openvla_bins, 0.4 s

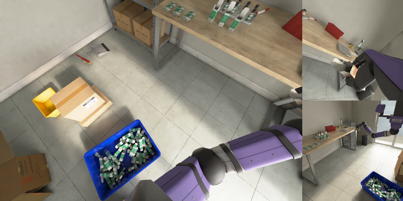R 606 10 389, 35 19 92, 84 -49 -22, 28, tips 15 25 122, 21 68 123, 4 68 123, -13 67 120, -27 63 108. Base. Camera 1316, 0 -36 -93

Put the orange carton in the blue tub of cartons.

128 138 153 128 128 128 37 128 128 128 128 128 128 128 128 128 128 128 128 128 128 128 128 128 128
